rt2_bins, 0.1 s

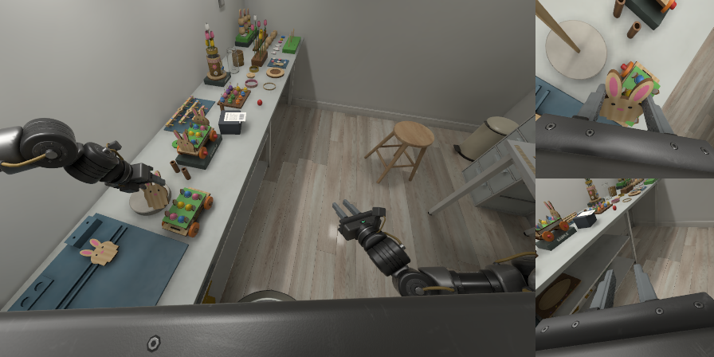R 442 -261 149, 91 25 -34, 26 -96 0, 30. L 510 367 206, 36 -12 -93, 7 -98 16, 56. Base. Camera 123 -2 749, 59 -2 -81, -3 -100 0

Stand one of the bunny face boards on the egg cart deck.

0 128 128 128 128 128 128 186 143 111 127 134 117 112 148 128 128 128
